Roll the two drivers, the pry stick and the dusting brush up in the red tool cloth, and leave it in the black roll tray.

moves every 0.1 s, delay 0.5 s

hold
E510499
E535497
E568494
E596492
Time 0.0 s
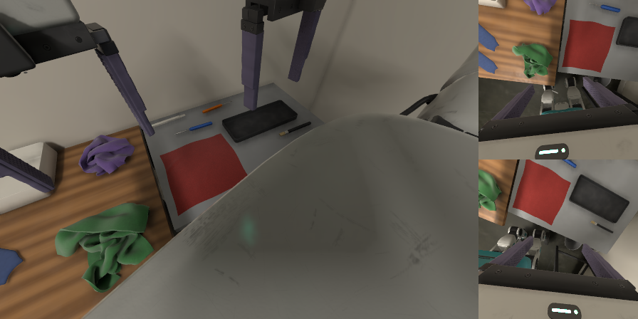C553 R515549326500600500572500570128e588496317 L448549286500600500572500570128e405496226 E455553

E608491
E602491
E576493
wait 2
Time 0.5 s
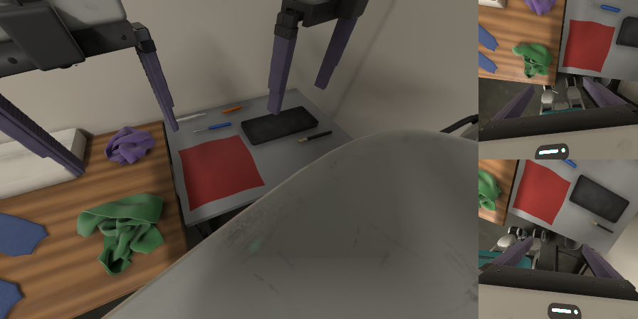C553 R532549321500600500583500556128e603496300 L459549294500600500583500556128e406497242 E465552

hold
hold
hold
hold
hold
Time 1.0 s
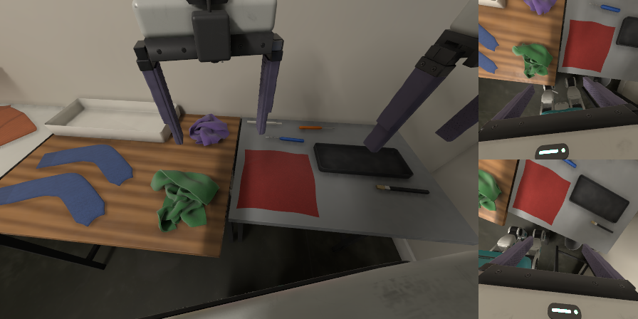C550 R568550297500600500599500516128e623497247 L490550303500600500599500516128e421498279 E490550

B500500498
B500500492
B500500482
B500500472
L501500500 B500500463
R501500499 B500500454
B500500446
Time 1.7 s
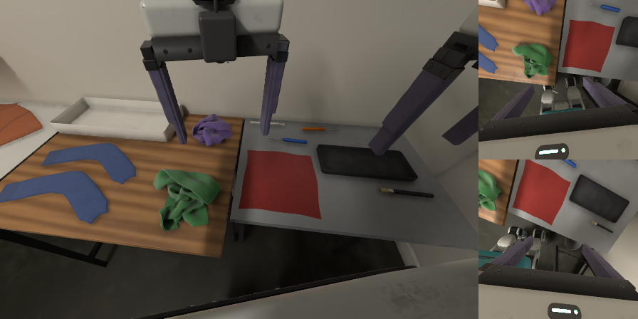C550 R569550296500600500599500514128e623497246 L491550303500600500599500515128e421498279 E491550

L501500500 B500500439
B500500434
B500500429
B500500425
B500500422
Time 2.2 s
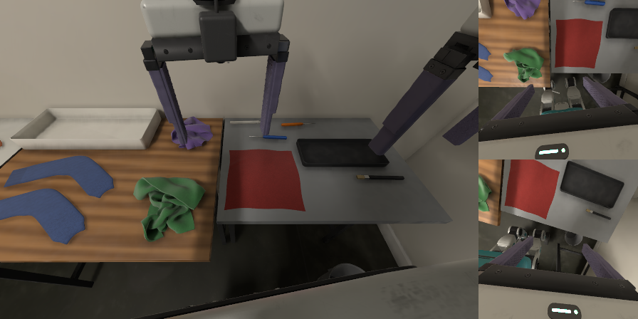C550 R569550295500600500599500514128e623497248 L491550303500600500599500515128e420498278 E491550

B500500421
B500500422
B500500423
B500500425
B500500429
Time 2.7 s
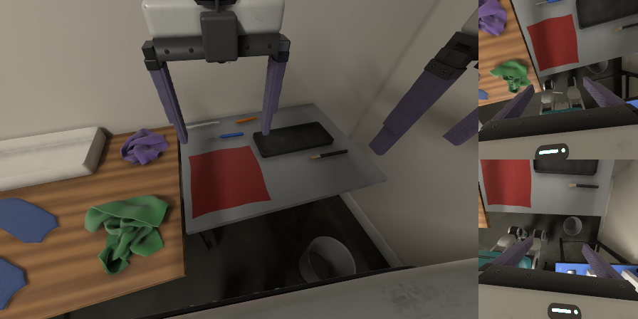C550 R569550295500600500599500514128e623497246 L491550303500600500599500515128e422498280 E491550

B500500434
R500500500 B500500441
B500500448
B500500455
B500500464
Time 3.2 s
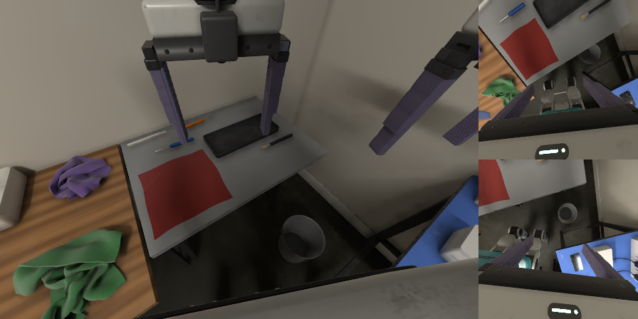C550 R569550295500600500599500514128e622498249 L491550303500600500599500515128e420498277 E491550

B500500474
L499500500 B500500483
R499500501
L499500500 B502500505
B506500518
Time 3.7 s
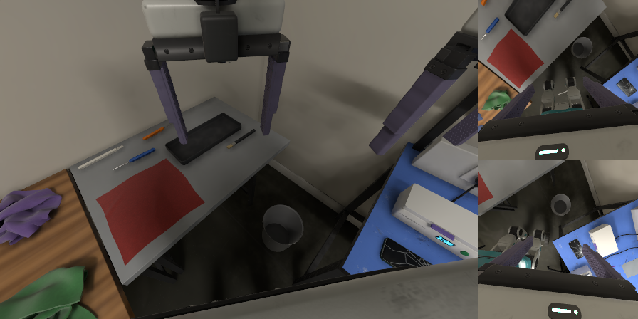C550 R569550296500600500599500514128e623498248 L491550303500600500599500515128e421498279 E491550

B511500531
R499500501 B516501544
R498500501 L499500501 B520501554
R498500501 L498500500 B523501562
B524501569
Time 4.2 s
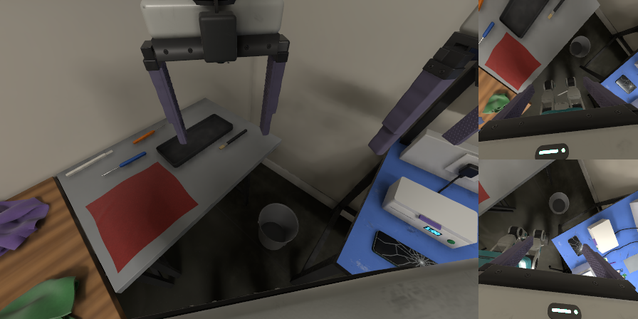C550 R569550296500600500599500515128e623497246 L491550303500600500599500515128e421498280 E491550

B525502573
B526502573
B526502571
B524502567
R500500500 B521501561
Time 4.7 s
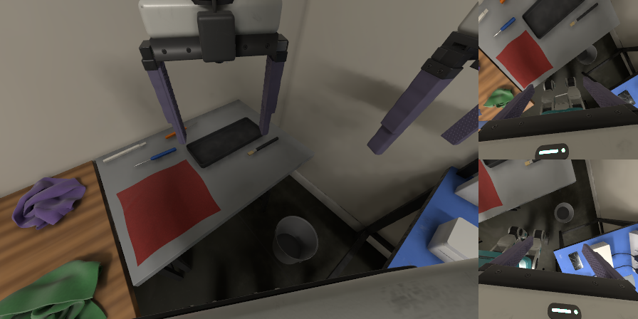C550 R568550296500600500599500515128e623497246 L491550303500600500599500515128e421498279 E491550

B518501552
B514501541
R501500499 B510500528
B505500515
L502500500
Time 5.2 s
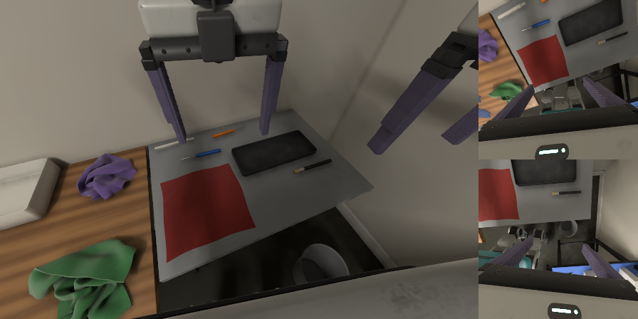C550 R569550296500600500599500514128e624497242 L491550303500600500599500515128e423498280 E491550

R501500499
hold
R500500500 L500500500
hold
hold
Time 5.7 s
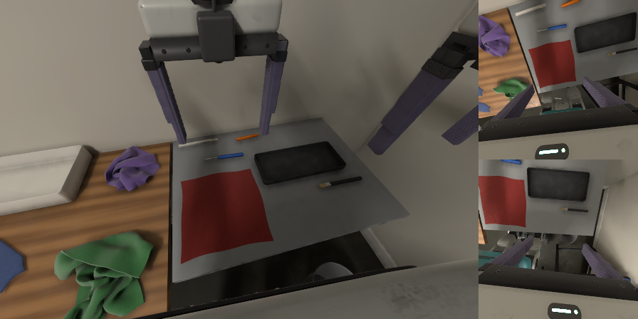C550 R569550296500600500599500514128e623497246 L491550303500600500599500515128e421498279 E491550

hold
R490522505505512508460 L497519517502515501460
R481542509510524516460 L494537532503528502460
R482540510509523517460 L496537532503527501460
R486529508506518514500 L497527525503521501500
R488525506505515512460 L495524521503519501500
R491528508503516510460 L496527524503521500460e498515505
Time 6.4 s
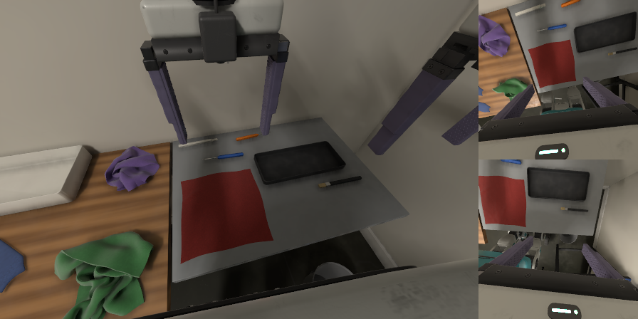C550 R568551296499600501599501512128e625501246 L491551304500600501599500512128e422500281 E491550

R495536512498521508460 L496535531504527499460e496521506
R500541515494526507460 L494542536505532499460e496527507
R507540518492527506460 L494544539505533499460e497528506
R515536520491526504460 L496542537505533499460
R521531520490524499480e500494504 L496539534504531498476
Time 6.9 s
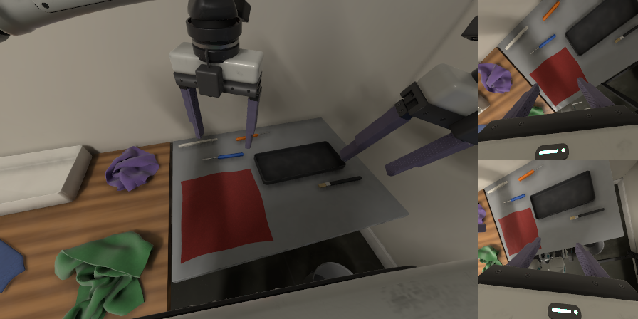C550 R560570301475595520593529477088e633540248 L489569319499600506594503466088e421511286 E491550

R525527520489523495500e498493514 L496536531504528498500
R531526523488525493500 L497538530504527498500
R536528525487526492500 L499541530503526498500
R535531523488525490500 L502542524502519498500
R530532519490522489500e486515523 L504540516502511498500
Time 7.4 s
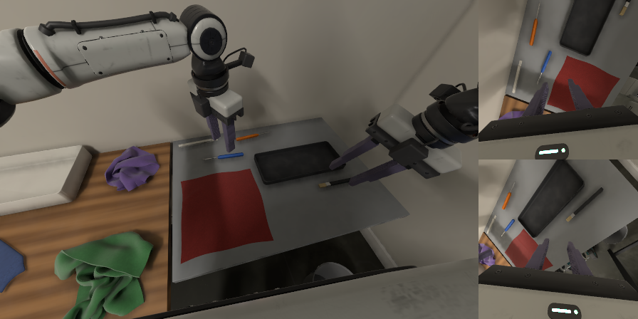C550 R562589309474594520570533437048e631553247 L486589337505599511563505423048e420524288 E491550

R521533513494515492500e493503513 L503526508502505499500
R512534508498508497500e499502501
R506524503500504499500 L501500500
R502509501
L500500500
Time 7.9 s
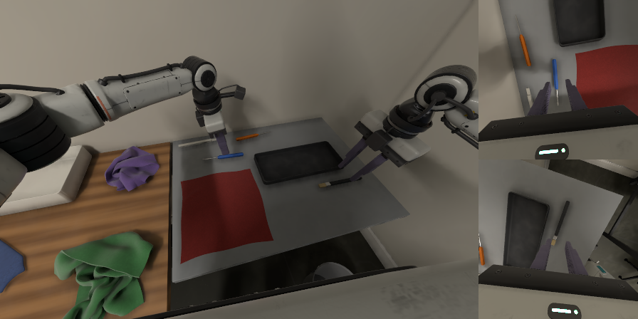C550 R579605321493600505535507406036e626558259 L485611352514598510521507402039e425539290 E491550

hold
hold
R499502500
R499504501
R498505502500499500500
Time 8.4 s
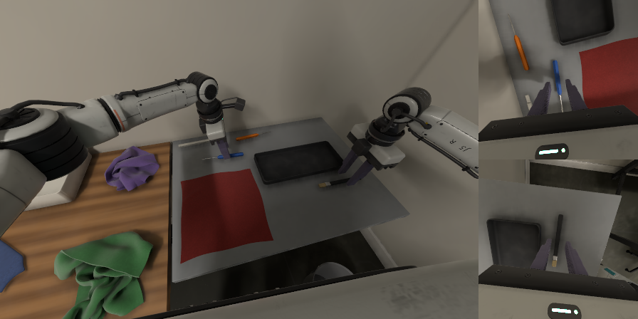C550 R586618325500600499519499402036e624561262 L486618355516598511516509402039e427543290 E491550

R498505503
R499505502
R499506501
R500506500
R500506500
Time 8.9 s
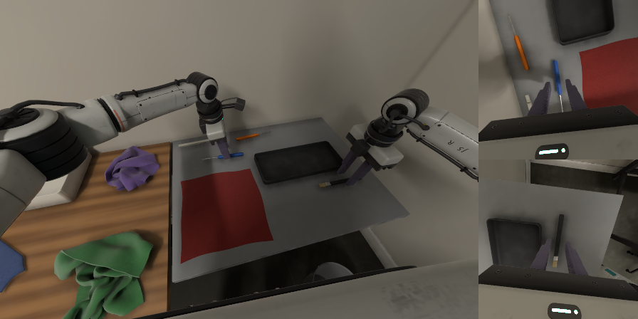C550 R585620326500600500520500402036e624561262 L486618354516598511516509402039e427543290 E491550

R500505500
R500505499
R500506500
R500506500
R500505500
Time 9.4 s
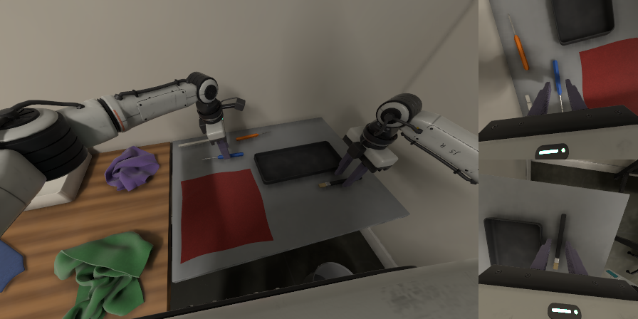C550 R585623326500600500520500402036e623562262 L486618354516598511516509402039e427543290 E491550

R500505500
R501507500
R500500500
hold
hold
